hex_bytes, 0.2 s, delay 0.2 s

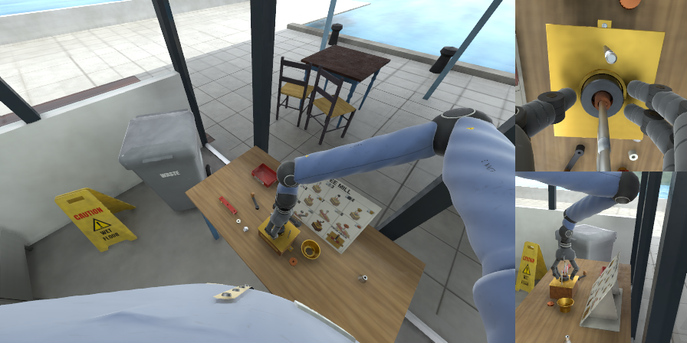R 99 828 349, -1 100 0, -72 -1 -70, 57, tips 0 -40 176, 15 40 178, -15 39 178. Camera 946, 0 77 64, 100 0 0

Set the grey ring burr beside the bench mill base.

800800800800800800A898008418018007C87FF8007D0806
